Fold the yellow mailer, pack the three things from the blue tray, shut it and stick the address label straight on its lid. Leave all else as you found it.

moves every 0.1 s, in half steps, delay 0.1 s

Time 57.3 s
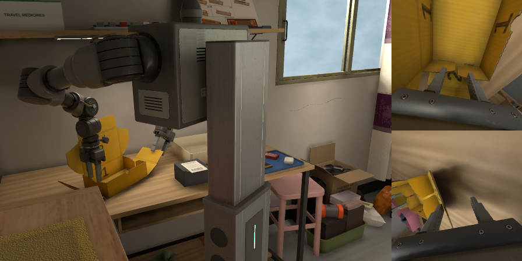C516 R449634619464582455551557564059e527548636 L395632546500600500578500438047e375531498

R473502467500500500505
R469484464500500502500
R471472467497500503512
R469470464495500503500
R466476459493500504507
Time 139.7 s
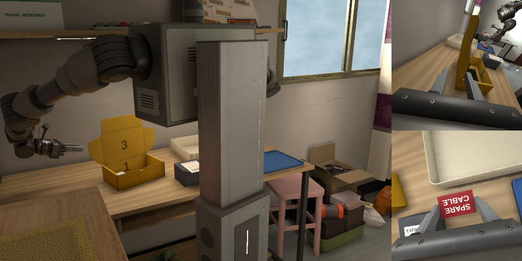C516 R510624605471589534587510548077e580551622 L374607574576526560562498422038e364549489

R363482499481472510500
R359484506484472507500
R360488519487476501500
R363494526490478498500
R368498521493480494500
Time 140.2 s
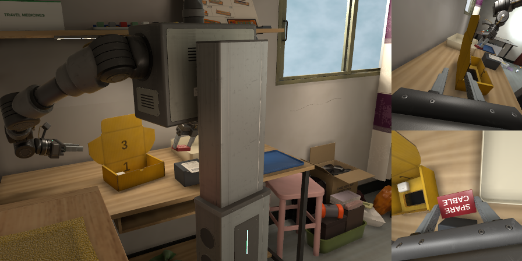C516 R473621608462591514573521565077e554552627 L374607574576526560563498422038e364549489

R375500508493484494500
R380504485495490497500e379500490
R386508459498494500500
R398510443500496500500
R413512441
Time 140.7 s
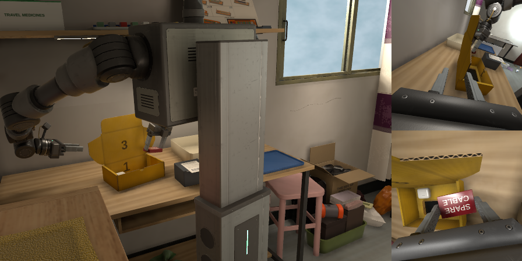C516 R442622602464593506567521571077e522553623 L374607574576526560563498422038e364549489

R435510452
R460506470
R481502485
R495500495
hold
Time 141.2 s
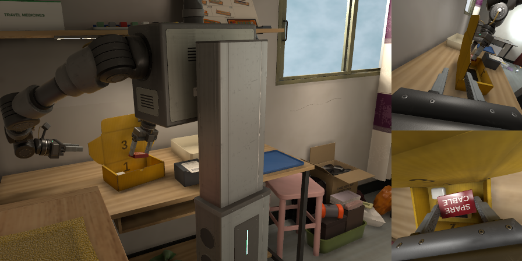C516 R432624594464593506567521571077e511555618 L374607574576526560562498422038e364549489

hold
R498514501502502499500
R495530505505504495500
R489546510511508490500
R486554515513514487500
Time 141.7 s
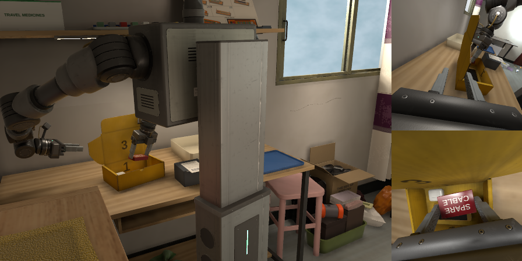C516 R431630595468594511570516570077e508557615 L374607574576526560562498422038e364549489

R484558515516516483500e440506459
R486554515516516483500
R491544510511510490500
R500540502505504495500
R502528500
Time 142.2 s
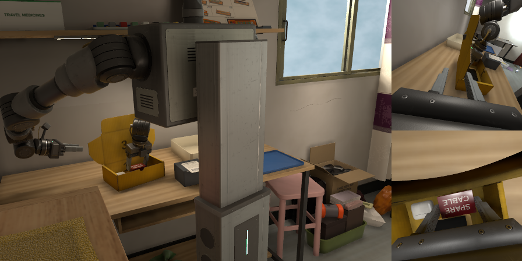C516 R428644598480595524578500563077e497560605 L373608574576526560563498422038e364549489

R502516500
R502510500
R500506498
hold
hold
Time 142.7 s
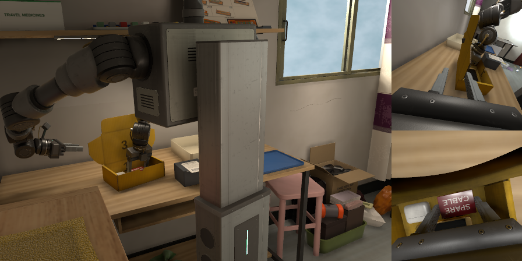C516 R428646598480595524578500563077e497561604 L374607574576526560562498422038e364549489

hold
R500502500498500500509
hold
hold
R500502500500500500500
hold
